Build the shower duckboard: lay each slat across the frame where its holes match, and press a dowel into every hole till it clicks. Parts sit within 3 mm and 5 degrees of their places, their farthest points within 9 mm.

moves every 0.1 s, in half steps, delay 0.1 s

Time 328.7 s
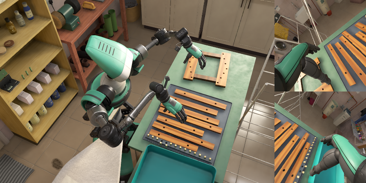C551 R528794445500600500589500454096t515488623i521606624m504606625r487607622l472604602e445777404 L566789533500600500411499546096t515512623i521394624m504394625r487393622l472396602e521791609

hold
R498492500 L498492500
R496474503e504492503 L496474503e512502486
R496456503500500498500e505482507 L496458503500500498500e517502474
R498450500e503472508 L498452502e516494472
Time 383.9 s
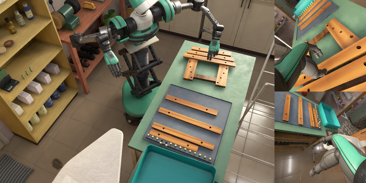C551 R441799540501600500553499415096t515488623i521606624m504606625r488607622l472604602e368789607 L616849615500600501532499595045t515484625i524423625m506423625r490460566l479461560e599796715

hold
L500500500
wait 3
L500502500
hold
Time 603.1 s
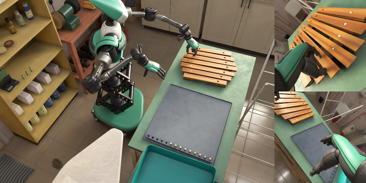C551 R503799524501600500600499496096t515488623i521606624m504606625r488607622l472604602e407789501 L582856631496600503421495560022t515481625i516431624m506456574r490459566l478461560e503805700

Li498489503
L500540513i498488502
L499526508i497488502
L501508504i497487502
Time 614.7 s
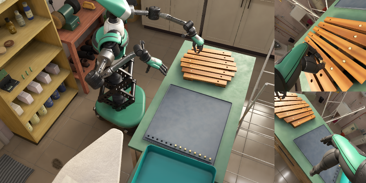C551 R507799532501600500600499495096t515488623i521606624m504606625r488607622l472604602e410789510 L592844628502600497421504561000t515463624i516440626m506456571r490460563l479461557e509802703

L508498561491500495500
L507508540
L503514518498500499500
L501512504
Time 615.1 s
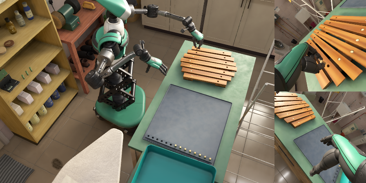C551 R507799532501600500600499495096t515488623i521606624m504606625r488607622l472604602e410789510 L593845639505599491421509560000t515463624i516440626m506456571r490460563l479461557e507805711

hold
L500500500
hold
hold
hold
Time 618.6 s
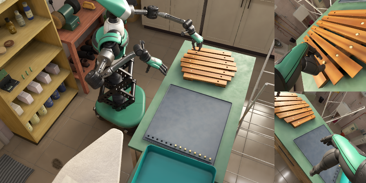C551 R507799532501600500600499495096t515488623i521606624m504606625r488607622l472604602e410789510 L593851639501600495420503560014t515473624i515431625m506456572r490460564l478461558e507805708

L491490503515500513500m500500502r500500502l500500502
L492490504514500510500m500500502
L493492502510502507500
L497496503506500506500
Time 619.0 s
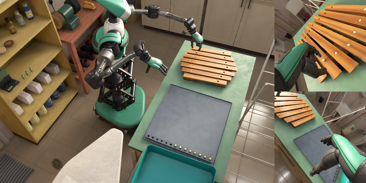C551 R507799532501600500600499495096t515488623i521606624m504606625r488607622l472604602e410789510 L591849641493600505420492560024t515480624i515425625m506456574r490460566l478461559e509802704

L498498499
L500498500500500500500
hold
L499502502
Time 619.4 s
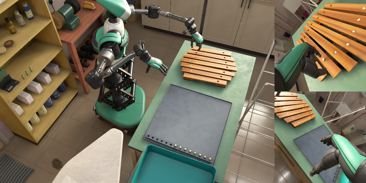C551 R507799532501600500600500495096t515488623i521606624m504606625r488607622l472604602e410789510 L591849640492600506421490560024t515480624i515425625m506456574r490460566l478461560e509801704

L491510508
L486518512501500498500
L489524509
L494526505
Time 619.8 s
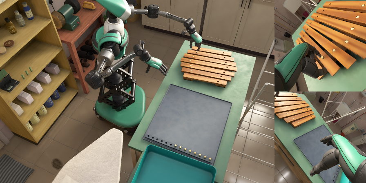C551 R507799532501600500600499495096t515488623i521606624m504606625r488607622l472604602e410789510 L589852642493600506420491560024t515480624i515425625m506456574r490460566l478461560e508803707

L500530500
L499540502
L501548504
L498554506i500498501
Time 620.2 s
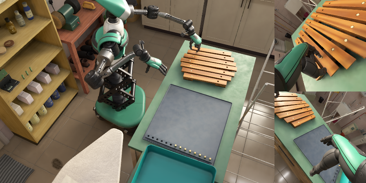C551 R506799532501600500600499495096t515488623i521606624m504606625r488607622l472604602e410789510 L589854641496600504420494560023t515480624i515428624m506456574r490460566l478461560e507805707

L498554512i500497502
L497552518i500496503
Li500494503
L497544516
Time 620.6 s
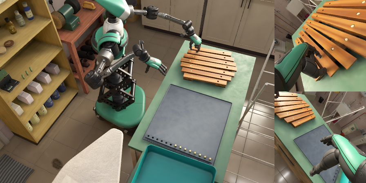C551 R506799532501600500600499495096t515488623i521606624m504606625r488607622l472604602e410789510 L590855642497600503420496561022t515480624i516430625m507456574r490460566l478461560e507806708

Li499493502
Li499492502
L498542512i499492502
L499528510i499491502
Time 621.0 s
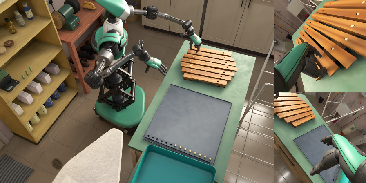C551 R506799532501600500600499495096t515488623i521606624m504606625r488607622l472604602e410789510 L589855642497600502421496561023t515480624i516428625m507456574r490460566l478461560e507806708

L498510506
L503482499503500503500e504482499
L506458494497500497500i498493500
L509446490494500492500i499500499
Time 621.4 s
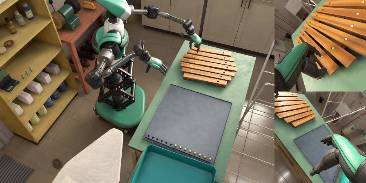C551 R507799532500600500600500496096t515488623i521606624m504606625r488607622l472604602e410789510 L590851642496600503420495560027t515480624i515420627m506456574r490460566l478461560e507804709

L504458493494500492500i500505499
L501478496i501505499
L500494500499500497500
hold
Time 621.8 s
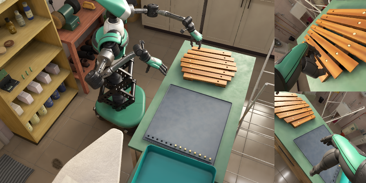C551 R507799532501600500600499495096t515488623i521606624m504606625r488607622l472604602e410789510 L591846641500600500421500561025t515480624i515425626m506456574r490460566l478461560e507803710

Li500501500
hold
hold
B500498498
B501492494
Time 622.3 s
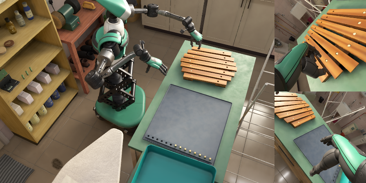C551 R507799532501600500600499495096t515488623i521606624m504606625r488607622l472604602e410789509 L591846641501600500421501561024t515480624i515426626m506456574r490460566l478461560e507803710

B503484488
B504476481
B505468474
B506460467
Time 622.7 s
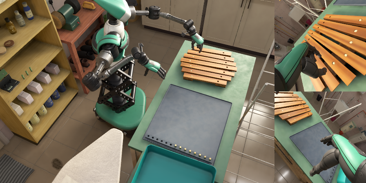C551 R502799519500600500600500490096t515488623i521606624m504606625r488607622l472604602e404789501 L592846623501600499424501565024t515480624i515426626m506456574r490460566l478461560e512803696

B506454462
B507448458
B507443454
B508439451
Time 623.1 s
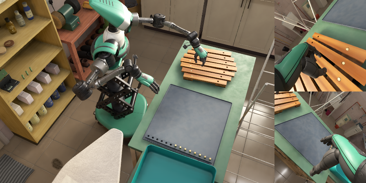C551 R489799489501600500598499478096t515488623i521606624m504606625r488607622l472604602e390789483 L590846581500600500432501574024t515480624i515426626m506456574r490460566l478461560e520803664

B508437448
B508435447
B507435446
B508435447
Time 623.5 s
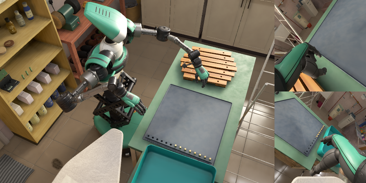C551 R467799452500600500593500463096t515488623i521606624m504606625r488607622l472604602e368789463 L581846529500600500444500583024t515480624i515426626m506456574r490460566l478461560e524803621

B508437448
B508439451
B507443454
B507448458
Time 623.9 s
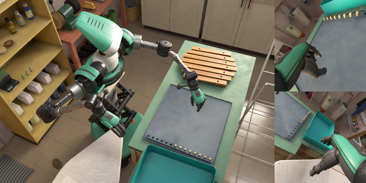C551 R441799422501600500587500450096t515488623i521606624m504606625r488607622l472604602e344789447 L565846481500600500457500590024t515480624i515426626m506456574r490460566l478461560e523803581

B506455463
B505461468
B505468474
B504476480
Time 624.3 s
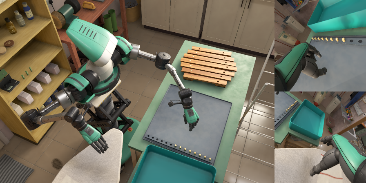C551 R421799405501600500581499442096t515488623i521606624m504606625r488607622l472604602e327789439 L550846451501600500466500594024t515480624i515426626m506456574r490460566l478461560e518803555

B503485487
B501493494
hold
hold
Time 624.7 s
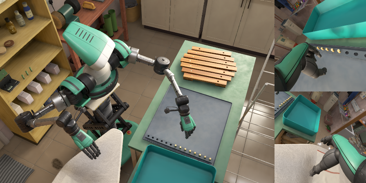C551 R416799401501600500580499440096t515488623i521606624m504606625r488607622l472604602e323789437 L546846444501600500468500595024t515480624i515426626m506456574r490460566l478461560e516803548

hold
hold
hold
hold
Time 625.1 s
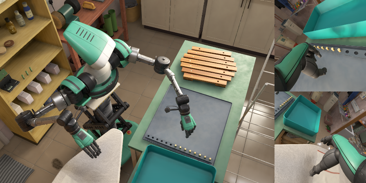C551 R416799401501600500580500440096t515488623i521606624m504606625r488607622l472604602e323789437 L547846444500600500468500595024t515480624i515426626m506456574r490460566l478461560e517803548

hold
hold
L489500491500504500500t500496500i500505500
L475500480500510500500t500490500
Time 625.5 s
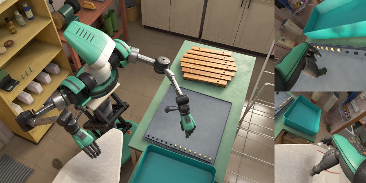C551 R416799401501600500580499440096t515488623i521606624m504606625r488607622l472604602e323789437 L546846444500600500469501595023t515480624i515427626m506456574r490460566l478461560e516803548

L458502467500516500500t500495500i500506500
L448504460500520500500t500496500i500506500
L445508458500520500500t501500500i500502500
L451512463500518500500t501494499i501506499m500500499r500500499l501500499
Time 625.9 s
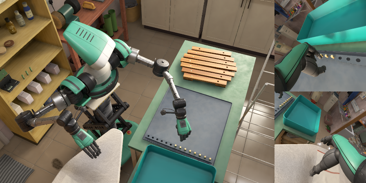C551 R416799401501600500580499440096t515488623i521606624m504606625r488607622l472604602e323789437 L536847436500600500482500598013t515473624i515434626m507456574r490460566l478461560e514804542

L467518475500512500500t500499500i500502500m499500500r500500501l501500500
L484520488t500498499i500503499r499500500
L495514497t500495499i500506499m500500499r500500499l500500499
Lt499500500i500501500m501500500r499500500l500500501
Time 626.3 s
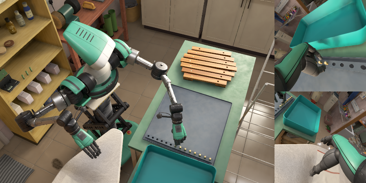C551 R416799401501600500580500440096t515488623i521606624m504606625r488607622l472604602e323789437 L531851432500600500487500599007t515470624i516438625m506456574r490460565l479461559e512806538

Lt500497499i500504499m500500499r500500499l500500499
Lt499503501i499496501m500500501r500500501l500500501
Lt500502501
hold
Li500499500
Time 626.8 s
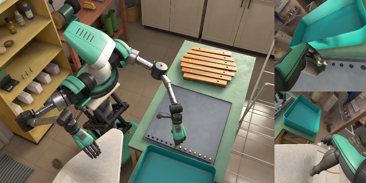C551 R416799401501600500580499440096t515488623i521606624m504606625r488607622l472604602e323789437 L531851432500600500487500599010t515471624i515436626m506456574r490460566l479461560e512806538

L502500501
hold
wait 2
L501510496
L504524493
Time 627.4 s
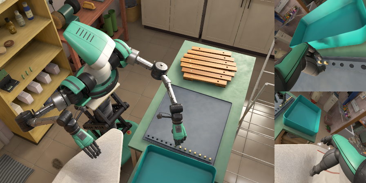C551 R416799401501600500580499440096t515488623i521606624m504606625r488607622l472604602e323789437 L532851432500600500487500599009t515471624i515436625m506456574r490460566l479461560e512806538

L504532493
L502530493
L499526496
L500520500
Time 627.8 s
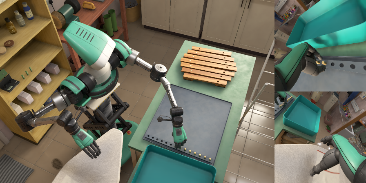C551 R416799401501600500580500440096t515488623i521606624m504606625r488607622l472604602e323789437 L532858431500600500487500599009t515471624i515436625m506456574r490460566l479461560e510808536

L500510500500500500500
hold
L500500500
hold
Lt500497500i500503500
Lt500494500i500505500
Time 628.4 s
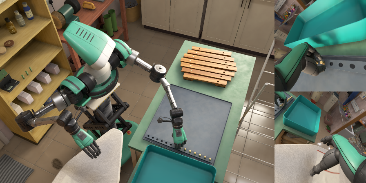C551 R416799401501600500580499440096t515488623i521606624m504606625r488607622l472604602e323789437 L532859431500600500487500599009t515470624i515437625m506456574r490460566l479461560e509809536

hold
Lt500495500i501505500
Lt500497499i500503499m500500499r500500499l500500499
Lm500500498r500500498l500500498
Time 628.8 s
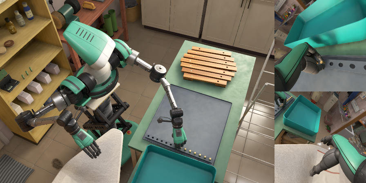C551 R416799401501600500580499440096t515488623i521606624m504606625r488607622l472604602e323789437 L532859431500600500487500599001t515465625i516441626m506456574r490460566l478461560e509809536

L500498500t500496499i500504499m500500497r500500497
L500486500l501500498
L500472500m500500498
L501454502e509474501
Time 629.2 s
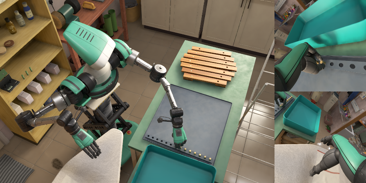C551 R416799401501600500580500440096t515488623i521606624m504606625r488607622l472604602e323789437 L533857431500600500487500599001t515465624i516442626m506456571r490460563l479461557e510808536

L501444502e511468501
L500446500
L498462501
L500476500
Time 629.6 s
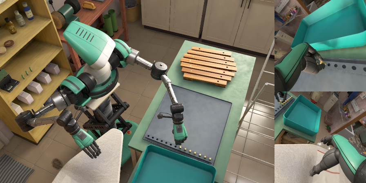C551 R416799401501600500580499440096t515488623i521606624m504606625r488607622l472604602e323789437 L533846431500600500487500599001t515465625i516442626m506456571r490460563l479461557e511803536

hold
hold
hold
B500502501
B500507505
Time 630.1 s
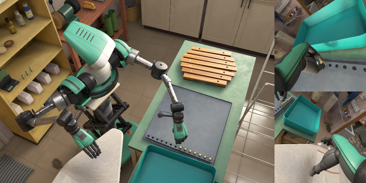C551 R416799401501600500580499440096t515488623i521606624m504606625r488607622l472604602e324789437 L533845431500600500487500599001t515465625i516442626m506456571r490460563l479461557e512802537

B500515512
B499524519
B498532524
B498539530
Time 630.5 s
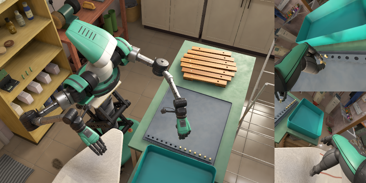C551 R428799409501600500583500444096t515488623i521606624m504606625r488607622l472604602e333789441 L543846444500600500482500598001t515465625i516442626m506456571r490460563l479461557e516802549

B498545535
B497551539
B497556543
B496560547
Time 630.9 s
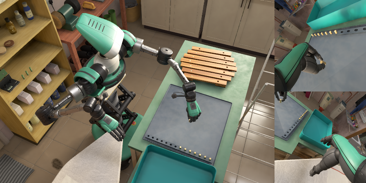C551 R453799429501600500589500454096t515488623i521606624m504606625r488607622l472604602e356789451 L563846478500600500471500596001t515465625i516442626m506456571r490460563l479461557e525802579

B496563549
B496566550
B496567551
B495566552
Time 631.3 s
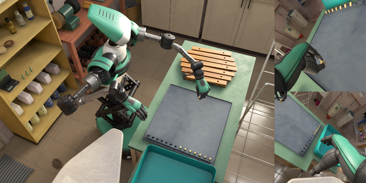C551 R482799461500600500595500467096t515488623i521606624m504606625r488607622l472604602e383789467 L584845525500600500458500591001t515465625i516442626m506456571r490460563l479461557e532802619

B495565551
B496563549
B496560546
B497556543
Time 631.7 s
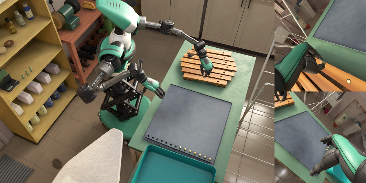C551 R506799496500600500598500481096t515488623i521606624m504606625r488607622l472604602e407789487 L598845574500600500445500583001t515465625i516442626m506456571r490460563l479461557e532802659

B497551540
B498545535
B498538530
B499531524
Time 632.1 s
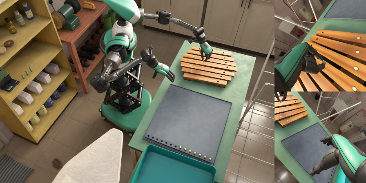C551 R520799523500600500600500492096t515488623i521606624m504606625r488607622l472604602e422789504 L603845610500600500436500577001t515465625i516442626m506456571r490460563l479461557e529802688

B499524518
B500516512
hold
hold
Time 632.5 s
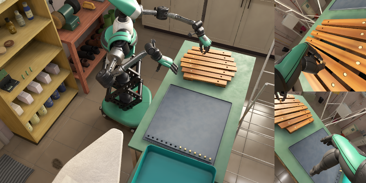C551 R524799534500600500600500496096t515488623i521606624m504606625r488607622l472604602e428789511 L604845624500600499433500575001t515465625i516442626m506456571r490460563l479461557e527802699

Lt501497499r500499499l500499499
hold
hold
hold
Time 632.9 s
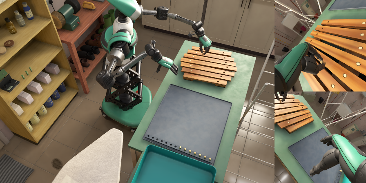C551 R524799532501600500600499496096t515488623i521606624m504606625r488607622l472604602e427789510 L604845623500600500434500575001t515465624i516442626m506456571r490459562l479460556e527802698

hold
hold
hold
L498496518500496500500
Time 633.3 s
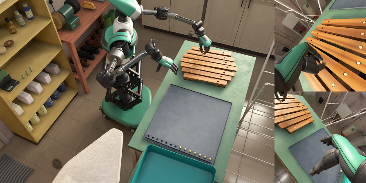C551 R524799533501600500600499496096t515488623i521606624m504606625r488607622l472604602e427789510 L604845623500600500433500575001t515465624i516442626m506456571r490459562l479460556e527802698

L498494541500492500500
L495492570497486501500
L494490588497482501500
L493490596497480501500
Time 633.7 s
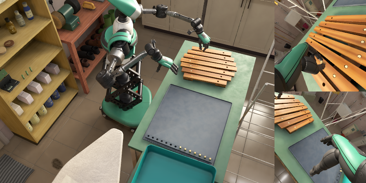C551 R524799533501600500600500496096t515488623i521606624m504606625r488607622l472604602e427789510 L603844636500600499427501568001t515465624i516442626m506456571r490459562l479460556e524803710

L494494586497480501500
L494508559e481500548
L497518530500494500500
L499514510
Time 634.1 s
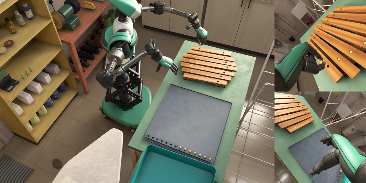C551 R524799533501600500600499496096t515488623i521606624m504606625r488607622l472604602e427789510 L602845649500600498421502561001t515465624i516442626m506456571r490459562l479460556e520804721

L499506502
hold
hold
L500514500
L502530501
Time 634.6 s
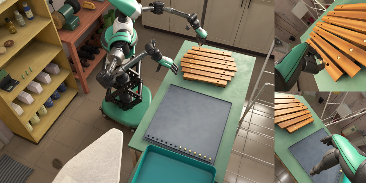C551 R524799533501600500600499496096t515488623i521606624m504606625r488607622l472604602e427789510 L602846649500600498420501560001t515465624i516442626m506456571r490459562l479460556e520804721

L502532501501498498500
L500524500
L500518500
L500512500
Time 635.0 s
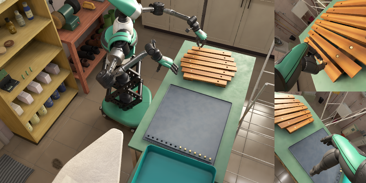C551 R524799533501600500600500496096t515488623i521606624m504606625r488607622l472604602e427789510 L602852649501600498420502560001t515465624i516442626m506456571r490459562l479460556e519807721

L498506499
hold
L499500502
hold
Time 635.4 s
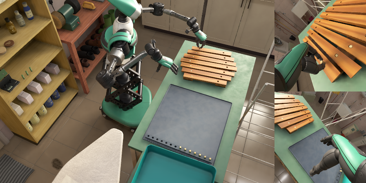C551 R524799533501600500600499496096t515488623i521606624m504606625r488607622l472604602e427789510 L602853649501600498420502560001t515465624i516442626m506456571r490459562l479460556e519807721

hold
L500500500
L500504500
L502508501
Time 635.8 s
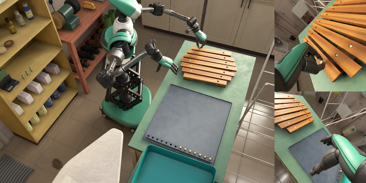C551 R524799533501600500600499496096t515488623i521606624m504606625r488607622l472604602e427789510 L602854649501600498420502560001t515465624i516442626m506456571r490459562l479460556e519807721

L503510503
L503508505
L501504503
L500502500
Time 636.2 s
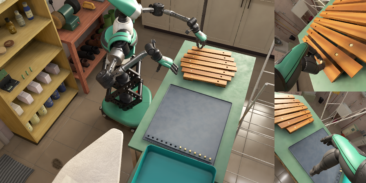C551 R524799533501600500600499496096t515488623i521606624m504606625r488607622l472604602e427789510 L602855650501600498420502560001t516465624i516442626m506456571r490459562l479460556e519808721

hold
L498502499
hold
hold
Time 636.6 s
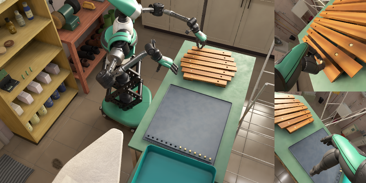C551 R524799533501600500600499496096t515488623i521606624m504606625r488607622l472604602e427789510 L602855650501600498420502560001t515465624i516442626m506456571r490459562l479460556e519808721

Lt500498500
L500500500t500499500i500501500
Lt500501500i500499500
L500498500i500499500
L500486500t500502500i500498500
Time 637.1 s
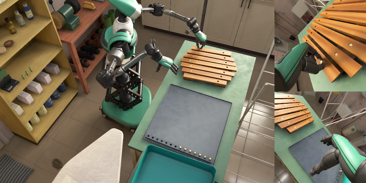C551 R524799533501600500600499496096t515488623i521606624m504606625r488607622l472604602e427789510 L602855650501600498420502560002t515465624i516441626m506456571r490459562l479460556e519808721

L497472501501500503500t500503500i499497500
L492470506506500506500t500506500i499494500m500500501r500500501l500500501
L487478508509502511500t500511500i499489500m500500502r500500502l500500502
L487486508511502512500t500512500i500487500
